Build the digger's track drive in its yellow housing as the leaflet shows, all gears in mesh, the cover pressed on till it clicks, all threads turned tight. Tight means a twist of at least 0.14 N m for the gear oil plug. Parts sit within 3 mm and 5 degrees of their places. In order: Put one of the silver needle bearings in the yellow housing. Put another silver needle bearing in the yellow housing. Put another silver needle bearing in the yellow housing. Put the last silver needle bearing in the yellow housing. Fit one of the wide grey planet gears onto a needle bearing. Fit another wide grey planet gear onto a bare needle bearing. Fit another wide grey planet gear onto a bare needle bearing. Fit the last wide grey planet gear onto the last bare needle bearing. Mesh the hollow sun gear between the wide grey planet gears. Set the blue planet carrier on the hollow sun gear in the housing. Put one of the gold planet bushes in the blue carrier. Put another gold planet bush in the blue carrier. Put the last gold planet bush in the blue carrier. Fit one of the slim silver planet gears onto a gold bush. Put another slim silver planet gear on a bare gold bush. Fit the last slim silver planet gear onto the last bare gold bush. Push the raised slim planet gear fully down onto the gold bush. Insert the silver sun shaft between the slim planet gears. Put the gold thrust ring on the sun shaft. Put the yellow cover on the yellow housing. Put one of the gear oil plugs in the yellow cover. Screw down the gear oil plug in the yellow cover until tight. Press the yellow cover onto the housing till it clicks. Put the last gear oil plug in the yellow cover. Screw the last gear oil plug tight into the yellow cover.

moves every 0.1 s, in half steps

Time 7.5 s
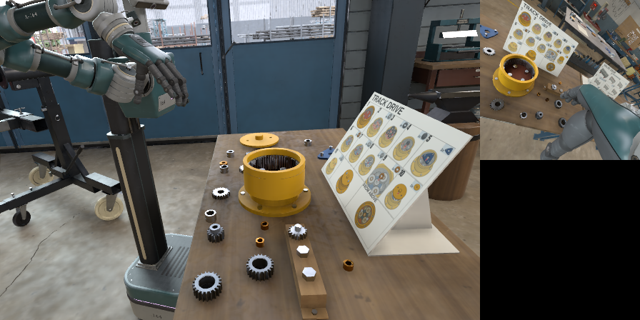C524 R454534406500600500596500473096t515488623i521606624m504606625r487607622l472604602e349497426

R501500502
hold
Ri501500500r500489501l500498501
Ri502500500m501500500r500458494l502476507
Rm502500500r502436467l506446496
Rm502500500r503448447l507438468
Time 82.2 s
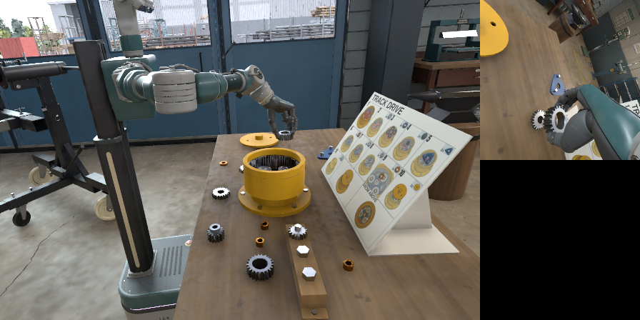C524 R532584484519595475580500560045t515517624i525576626m506577625r490541557l478541552e459531415

R485458400501486502500t503536489l500501499e413492446
R485462400500486500500t503536489r500501499
R484468398500486500500t503537488i497478494r500502499
R484472398501486502500t504542485i497475493m500478492
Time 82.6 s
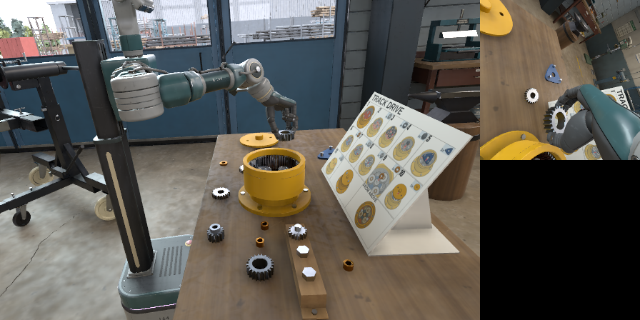C524 R530577462521595477574500567045t515516624i524576626m505577625r490543556l478542551e441531405

R485476395501486502500t505547482i497473492m500475491
R485482395500486500500t505550479i497471491m500474490
R484490394500488500500
R485500395500488500500
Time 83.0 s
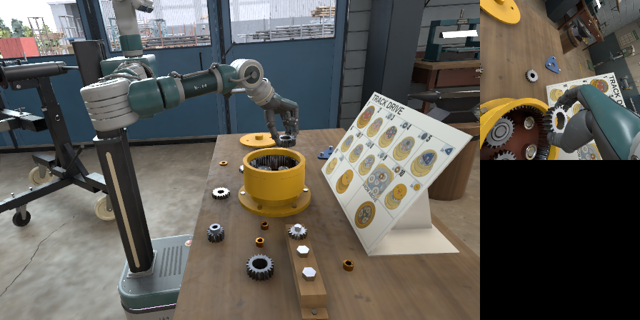C524 R527574440523595479568500573044t515516624i525575625m505576625r490543556l478542551e427533401

R486510403500488500500t505548480i496473491m500475491
R491524434500492500500t504546482i496474492m500476492
R494534466t504544484i497475493m500477492
R495526489498498501500t504543485m500478493
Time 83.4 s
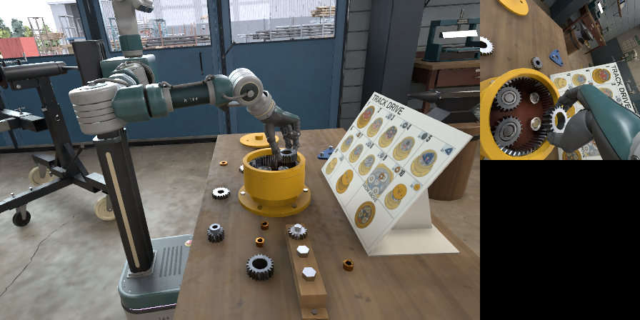C524 R526580427523595481564500577045t515516624i524575625m505576625r490543556l478542551e421534400

Rt503542486i497476494
Rt503541486i497477494m500479493
Rt503540487
R498498501t503539488i497477494m501480494
R498506501
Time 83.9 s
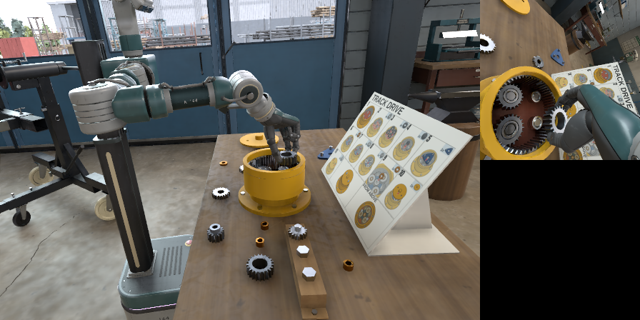C524 R526581427524595480564500577045t515516624i524575626m505577625r490543556l478542551e421535400

R500512500501498502500
R500516500i497478494
R500518500502498499500
R498524501t503540487i497477494
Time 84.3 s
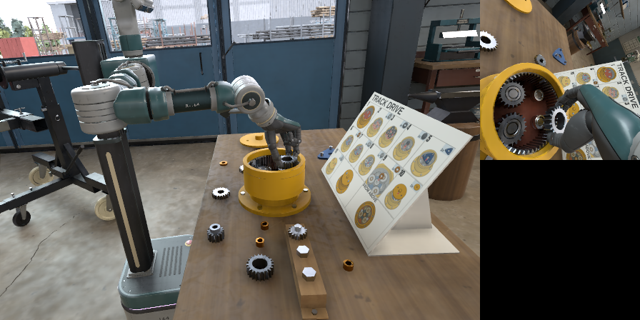C524 R526584426523596481563500578045t515516625i524575626m506576625r490543556l478542551e421535400

R498530501500500500500t503542486m500479493
R499534503t503542485i497476493
R498534501t503546483i497473492m500475492
R499534498t503548482i497472492
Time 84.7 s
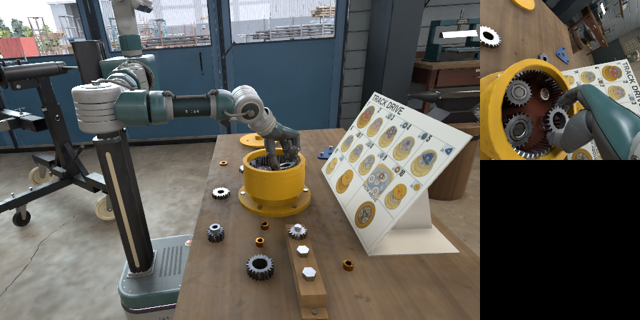C524 R526591427523595481563500578044t516516624i524574626m506576625r490543556l478542551e422535400

R502524499t504549481m499475492
R501514502t503547482i496473492
R500518500t503544485i496476493m499478493
Rt502539488i496478494m500480494
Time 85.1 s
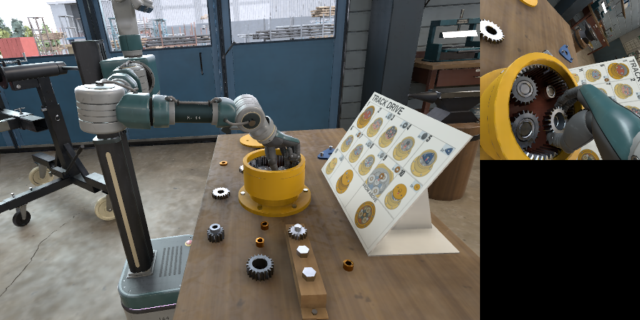C524 R526595427522596482563500578044t516515625i525573626m507575626r490543556l478542551e422535400

Rt501536490i496480495m500482494
Rt501532492i497482496m499484495
Rt500530493i497483496m499485495
R500496500t500528494i497484497m500486496
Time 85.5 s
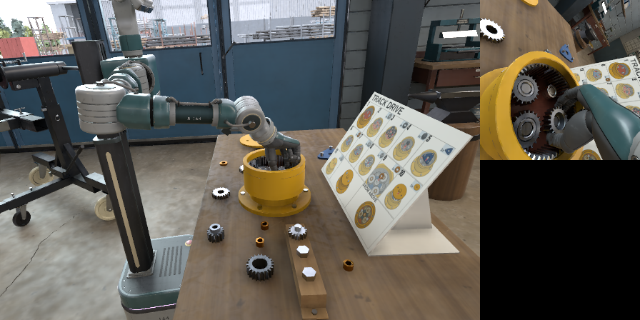C524 R526596427522596482563500578045t516515625i525574626m507575626r490543556l478542551e422535400

R500500500t500530493i497483496m500485495
R500506500t500526495i497486497m500487496
Rt500509499i499495499m500496499
Rt500499500i500501500m500501500
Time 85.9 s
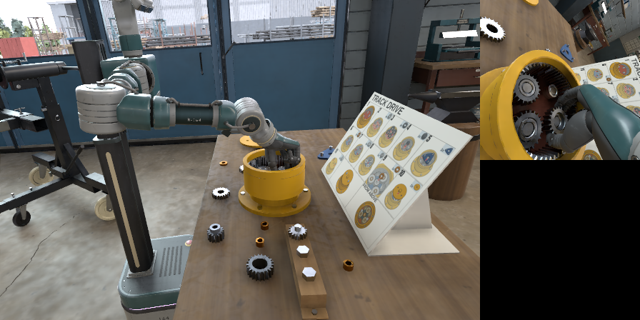C524 R526597427523596482563500578046t516514625i525574626m507575626r490543556l478542551e422535400

Rt500499500i500501500
Rt500499500i500502500m500502500
Rt500499500i499502500m500502500
Rt500497499i499505499m500506499r500499501l500499501
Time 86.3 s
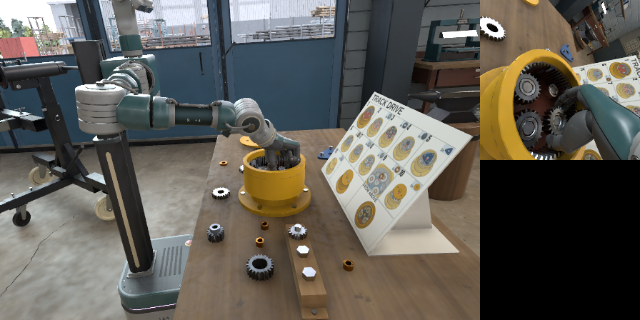C524 R526597426523596482563500578052t516511625i525578626m507577627r490543556l478542551e422535400

Ri498507500m499508499r500499502l500500503
Rt499499500i499506500m499508499r500498506l500499503
Rt498500500i499502500m498508499r500499504l501498506
Ri500499499m498508499r500498506
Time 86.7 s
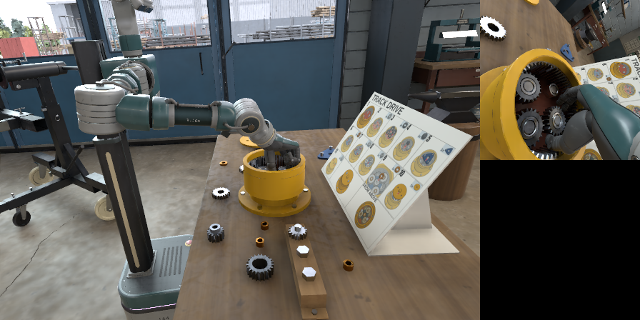C524 R525597426523596482563500578056t516511624i524584626m507580625r490541560l478540555e422535400

Rt498501500i500498500m498508499r500499505l500500503
Rm498508500l500500502
Rt498500500m498509500
R506490504r500500501
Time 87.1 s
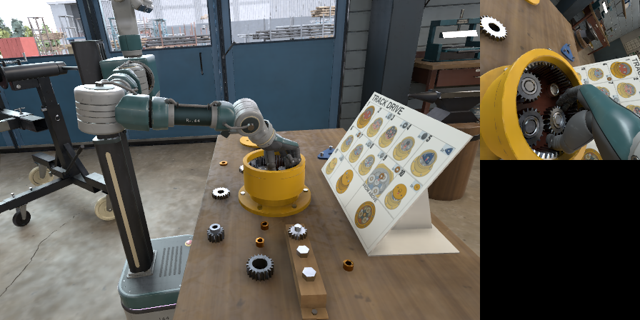C524 R525597426523596481563500578054t515512624i524582626m506581624r490540565l478539559e422535400

R506466504l501500501
R506436504t498496500i500502500m498512501
R503406503502504499500t498489500i500508500m498518500
R498398501503508503500t500491500m499514500
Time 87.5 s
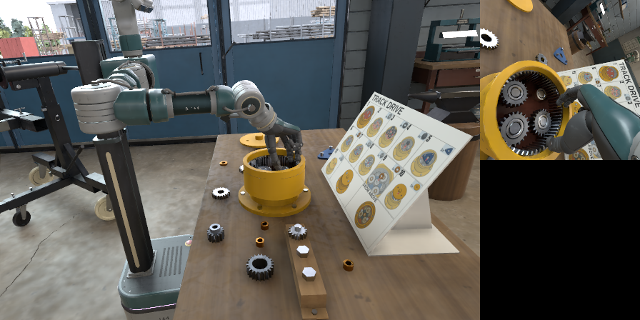C524 R526583426523596482564499577070t513506625i524587626m505595625r490540566l479539559e421535400

R491402484506520508500t501495500m500505500
R483422462509530511500m501495501
R477450442512536512500m501492501
R472476431513536510500m501494500
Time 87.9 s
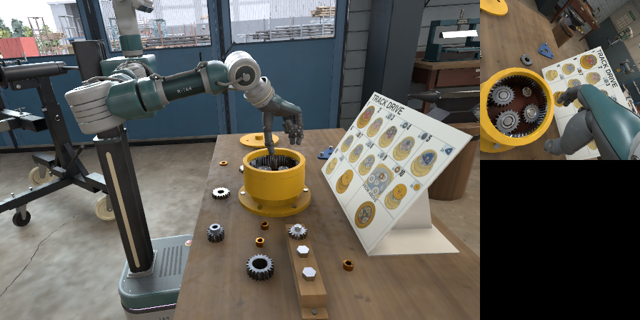C524 R523570417512598485579500562073t515503624i524590626m506592626r490540566l479539559e420534400

R471498430513536510500
R472508431513536510500
R474516435515536509500
R475520437514536507500
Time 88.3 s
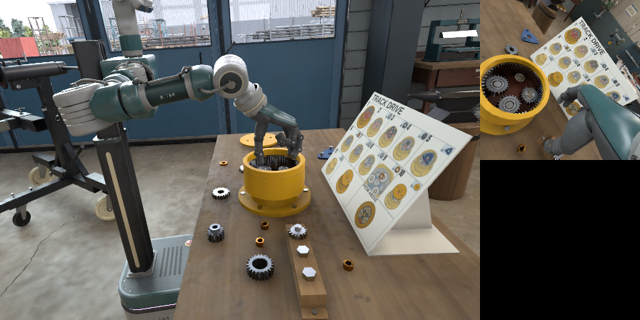C524 R517572403503600494592500539072t515503624i524590626m506590625r490540566l479539559e414534399

R475524439514536507500
R476524441515536504500
R477526442517536504500
R474530441516536502500
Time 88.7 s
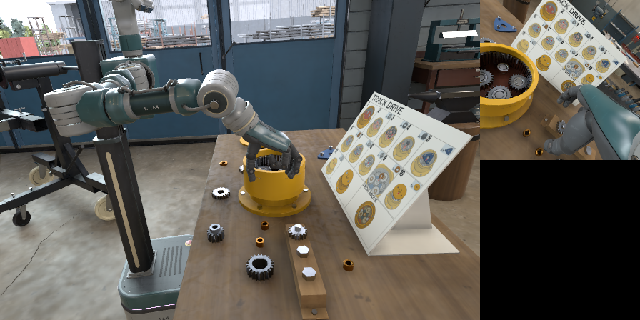C524 R512578390499600505599500514072t515503624i524590626m506590625r490540566l479539559e409535399

R476532441514536503500
R475532443515536500500
R475534443515536500500
R475538443514536498500
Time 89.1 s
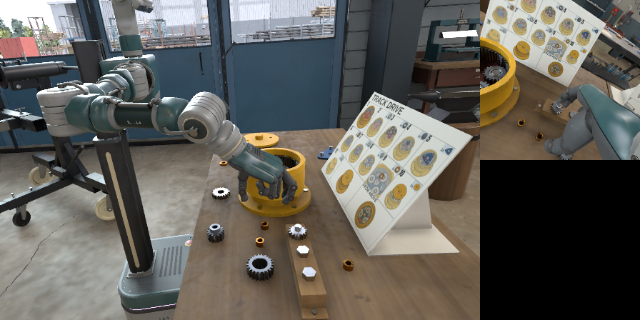C524 R507585378502599516599500488072t515503624i524590626m506590625r490540566l479539559e405534399

R475542443516536497500
R475546443515536495500
R475550443515536495500
R476556445513536494500
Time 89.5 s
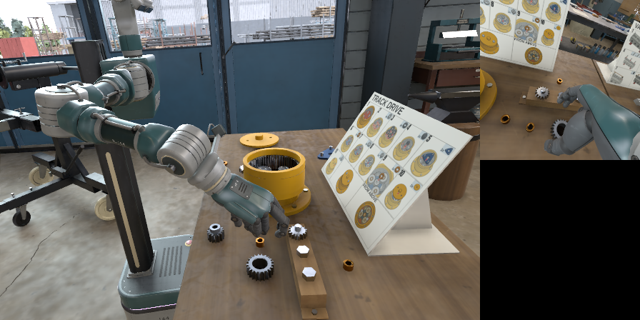C524 R503596366510596526593500463072t515503624i524590626m506590625r490540566l479539559e402535399

R479556457511532495500
R485550471509524496500
R493530488505514498500
hold
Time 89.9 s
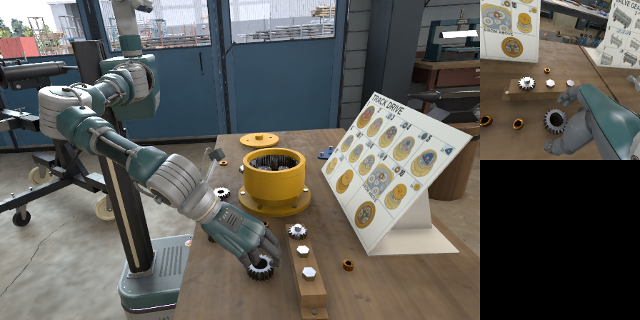C524 R500604360517594530586501449072t515503624i524590626m506590625r490540566l479539559e403536399

R499498503e497536503
Re498538501
hold
hold
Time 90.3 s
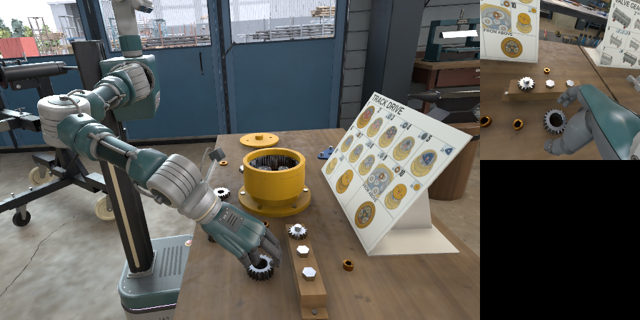C524 R501604360517594530586500449072t515503624i524590626m506590625r490540566l479539559e402540399

R504508498t500502500i500499500m500498500
R510518493t501506500m500497500
R510528493t501521499i499491500m500490499r500500498l500500498
R505530498499500498500t500503500i500499500m500498500r499500500l500499500
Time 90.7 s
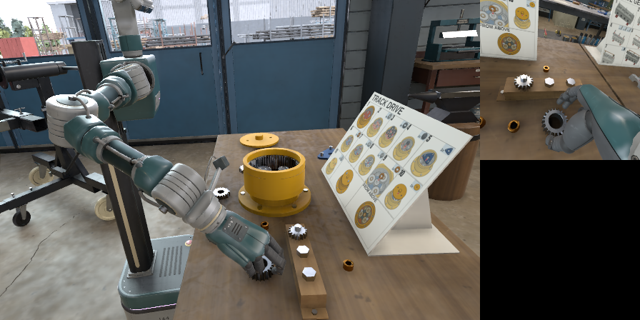C524 R502609359517594530586501449055t515515624i523585626m506584625r490540565l479539559e406540399

R501526502t500495500m500502500
R499520503t500488500r500500501l500500501
Rt500493500
R497502503t500498500
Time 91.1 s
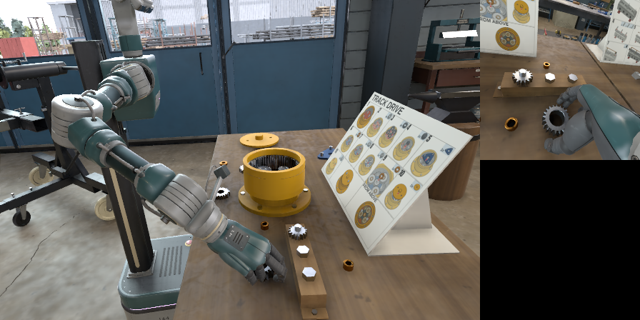C524 R503613358518594529586500449068t515505625i524588626m506588625r490540566l479539559e408541399

hold
Rt500503500i500499500m500497501
Rt500508500i500493500m500492501
Rt500511500i500489500m500488500
Rt500511500i500489500m500488500
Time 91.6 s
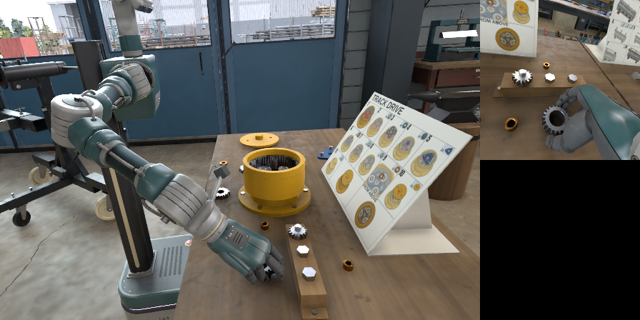C524 R503613358518594529586499449053t515513625i524580626m507580625r490540566l479539559e407541399

Rt500510500i500489500m500488500
Rt501508499i500497499m499496499
Rt502529493i499487497m499487495r500500498l500500498
Rt505548482i498478494m499478491r500500497
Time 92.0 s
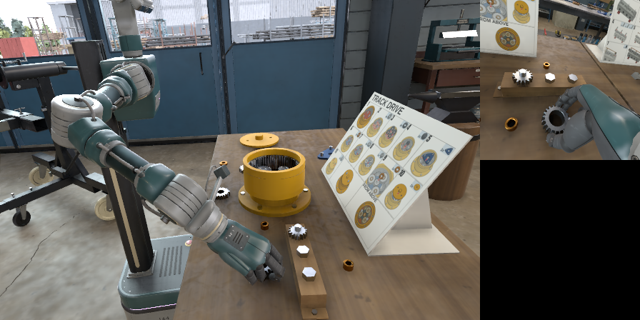C524 R502613358518594529586500449047t515516624i525578625m506577624r490540565l479539558e407541399

R497494503t505551479i497474493m499475491l501500497
R499472507t506552478i496471492m499472491r500500497
R501446513t506550478m499472490r500500497l501501497
R505422531501504502500i497470492
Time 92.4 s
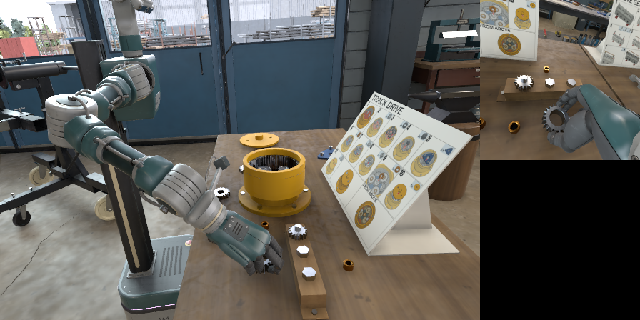C524 R503606360517594529586500449044t515518624i523577625m504577625r490540561l479540555e405540399

R508408549501506502500t506551477i498471492r500500497l500500498
R514412568498508501500t506550478l500500498
R518424582498508501500t506549479r500501497l500500498e475490502
R523436593500508500500t505547480i497473493m501474490l500501498e487496501
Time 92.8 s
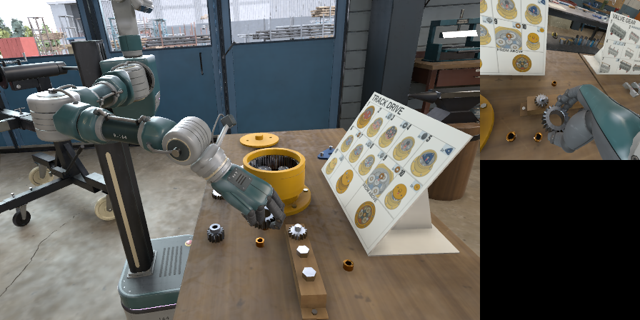C524 R506589374519594528583500444044t515518624i524577625m505577625r491541558l479540553e398537400

R525444596500508500500t505545482i497474493m501476491e494496501
R526452600501508502500t505543484i497476494m501477492r499501499l500501499e508494499
R526458604501508502500t505542484i497477494r499501499l500501499e514496498
R527462606500508500500t505541485m500478492
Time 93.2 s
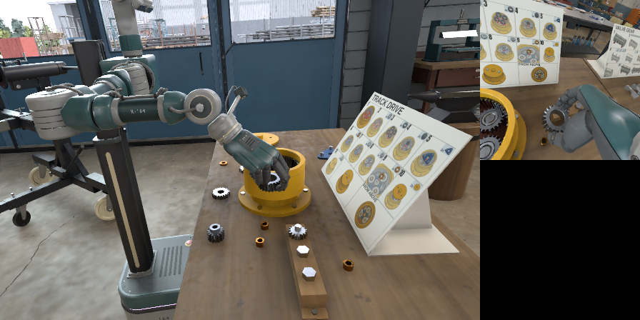C524 R512580395520594526580500440044t514518624i524577625m506577625r490542557l478541551e398536400

R527468606500508500500t505540486i497478495r500501499l500501499
R527474606501508502500i497477495
R529476607499508503500t505541485r500501499
R528482610498508501500
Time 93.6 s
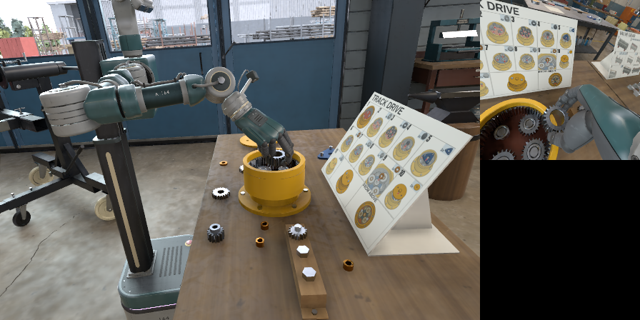C524 R519575417521595525576500435045t515517624i524577625m505577625r490543556l478542551e406535399

R528488610500508500500t504542485i497476494m500477492
R528498608500508500500t505544483i497475493m500476491
R526508600500506500500t505545482i497474493
R518526571500504500500
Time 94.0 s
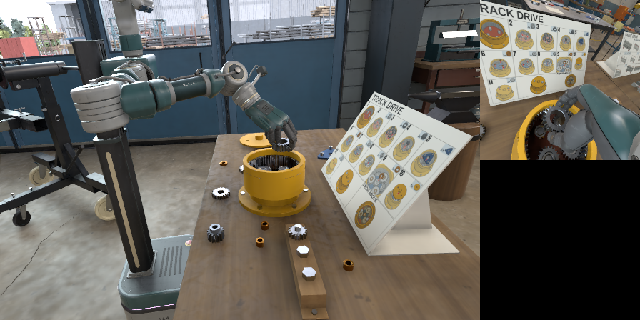C524 R525576439522594524573500432045t515517624i523577625m505577625r490543556l478542551e422534400

R507536541t505546482m501475491
R500526515500502500500
hold
hold
Rt505545483m500476491
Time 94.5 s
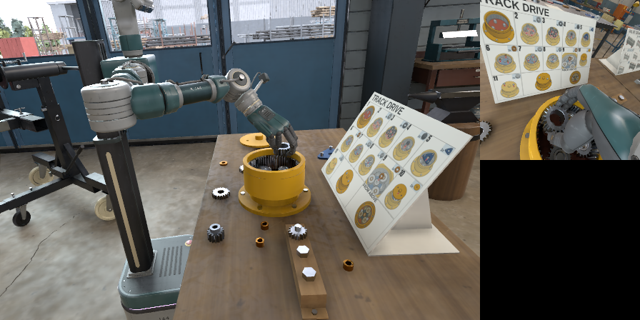C524 R525581442522595524572500431045t515517624i524577625m506577625r490543556l478542551e426534401

hold
R499504503496500500500t505544483i497475493
R500510504494500501500
R500514504494500501500
R500516504494500501500
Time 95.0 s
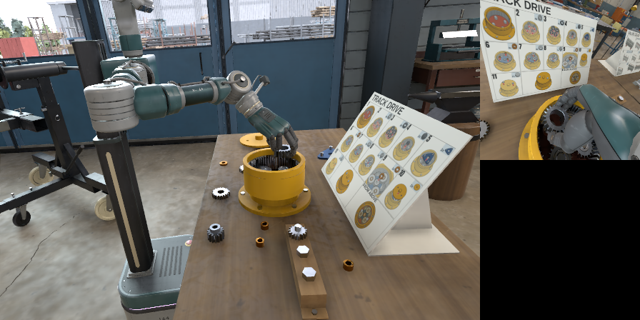C524 R526583442522595521572498431045t515517624i524577625m506577625r490543556l478542551e428534401

R497524503
R497532503
R498534501
R498532501
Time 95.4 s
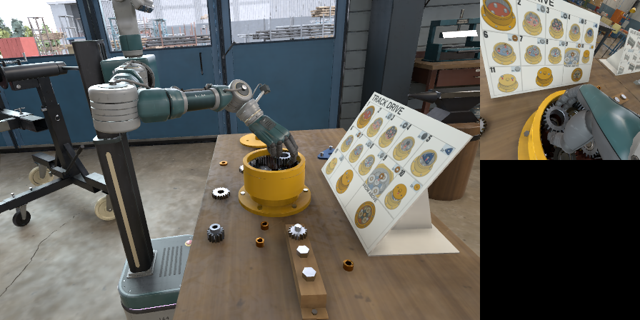C524 R526589442522596519572497431045t515517624i524577625m506577625r490543556l478542551e429535401

R498524501
R498516501
R498512501
R498510501
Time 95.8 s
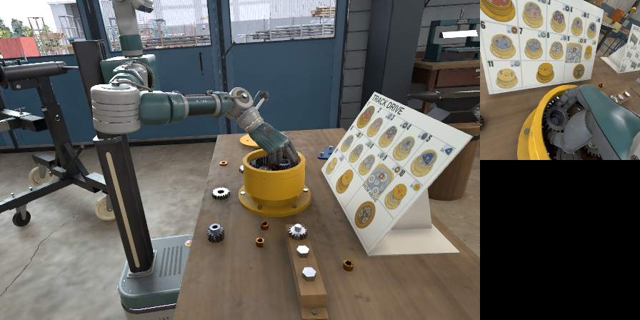C524 R525594442522596519572498431045t514517624i524577625m506577625r490543556l478542551e429536402

R498506501
hold
hold
hold
R499500503
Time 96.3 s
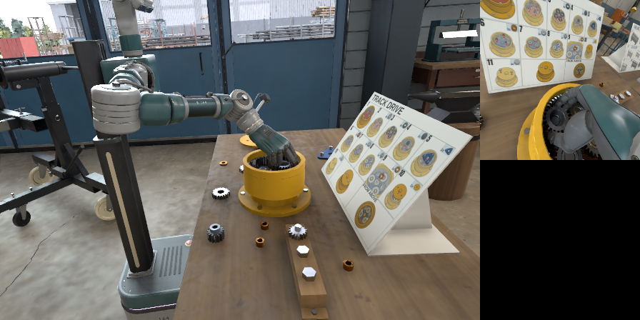C524 R525595442522596519572498431045t514517624i524577625m506577625r490543556l478542551e429536402

R499502503t504534490i497481496m500482494
Rt501512498i499493499m500494498
Rt500499500i500501500m500501500
Rt500499500m500502500
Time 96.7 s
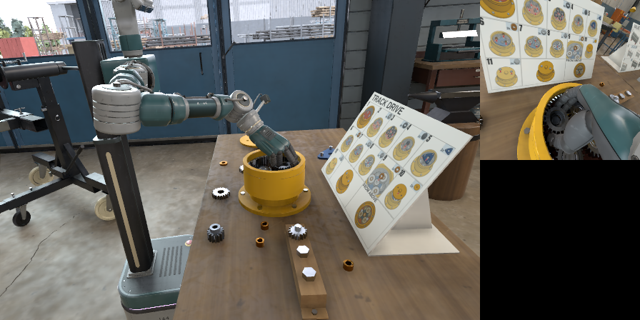C524 R526596442522596519572498431049t514514624i524578625m505578625r490543556l478542551e429536402

Rt501500500i500502500m500502500
Rt501500500i500503500m500502500
Rt501496499i500506500m501505500r500499502l500499501
Rt501495500i500509500m501507500r500497503
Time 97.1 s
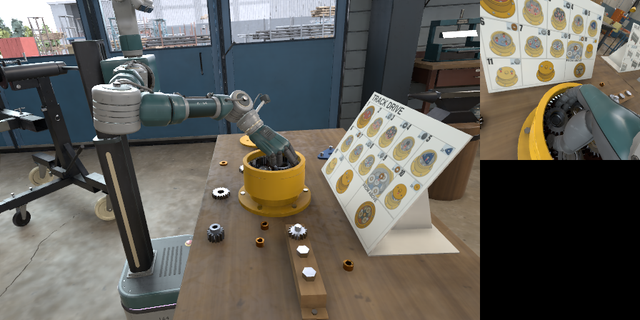C524 R525596442522596519572498431054t514511624i524579626m506582625r490542557l478542551e429536402

R500498500t501497500i500510500m501505500r500498506l501498505
Rt501500500i500510499m500501500r500499504l501499503
Rt500502500i501511499m500497500r500500503l501499506
Rt500502500i501511499r500500502l500499504
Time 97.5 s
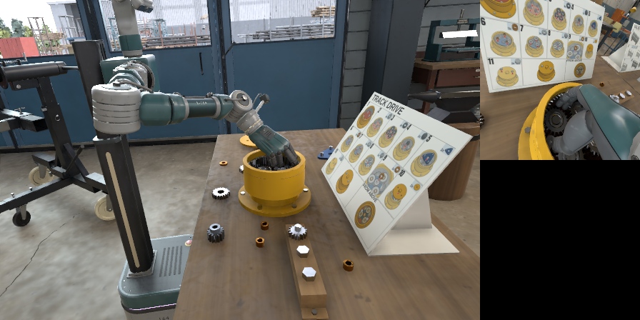C524 R525596442522596519572498431058t515510624i523581625m506584625r490540562l479540556e430536402

Rt500502500i501512499r500500502l500499504
Ri502512499r500500502l500500502
R502494499i502512499r500500502
R503470501r500500502
